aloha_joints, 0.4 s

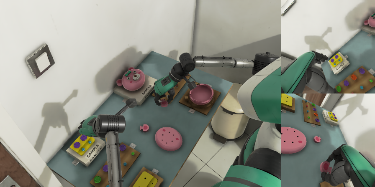R joints 50 47 -45 106 67 -66 -9, 517 -129 58, 0 0 -100, 62 78 0, 17, tips 15 24 124, 15 68 125, 7 44 64, -10 41 57, -22 41 52. L joints 91 61 -69 110 67 -78 43, 549 218 225, 0 0 -100, -99 10 0, 96, tips 15 12 123, 21 -106 124, 4 -106 125, -13 -107 122, -28 -104 102. Torso joints 227. Base. Camera 107 513 1044, 41 -49 -77, -82 -57 -7
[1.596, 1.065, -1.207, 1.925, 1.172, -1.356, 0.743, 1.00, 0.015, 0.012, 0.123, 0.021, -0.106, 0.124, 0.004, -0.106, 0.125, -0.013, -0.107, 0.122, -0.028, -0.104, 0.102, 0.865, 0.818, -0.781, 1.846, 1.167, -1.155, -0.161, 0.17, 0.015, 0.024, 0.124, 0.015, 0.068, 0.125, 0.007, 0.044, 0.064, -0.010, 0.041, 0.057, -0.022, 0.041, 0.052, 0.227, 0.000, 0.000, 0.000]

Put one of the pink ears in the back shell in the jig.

[1.596, 1.065, -1.207, 1.925, 1.171, -1.356, 0.743, 1.00, 0.015, 0.012, 0.123, 0.021, -0.106, 0.124, 0.004, -0.106, 0.125, -0.013, -0.107, 0.122, -0.028, -0.104, 0.102, 0.752, 0.917, -0.734, 2.112, 0.744, -1.291, 0.615, 0.02, 0.016, 0.042, 0.119, 0.018, 0.050, 0.120, 0.007, 0.045, 0.063, -0.010, 0.041, 0.057, -0.022, 0.042, 0.051, 0.227, 0.000, 0.000, 0.000]
